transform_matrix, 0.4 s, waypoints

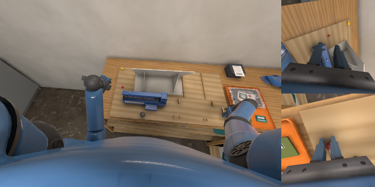R 419 -619 828, 1 0 -100, 0 100 0, 17. L 470 249 1073, 50 5 -87, 79 -43 43, 32. Base. Camera 94 5 1711, 46 4 -89, 9 -100 0
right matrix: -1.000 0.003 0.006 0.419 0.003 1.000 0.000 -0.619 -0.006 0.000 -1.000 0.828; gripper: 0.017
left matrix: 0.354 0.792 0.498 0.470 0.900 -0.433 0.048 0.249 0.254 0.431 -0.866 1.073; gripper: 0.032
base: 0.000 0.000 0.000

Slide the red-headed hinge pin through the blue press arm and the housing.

right matrix: -1.000 -0.006 0.005 0.420 -0.006 1.000 0.000 -0.617 -0.005 0.000 -1.000 0.855; gripper: 0.000
left matrix: 0.354 0.792 0.497 0.470 0.900 -0.433 0.048 0.249 0.254 0.431 -0.866 1.073
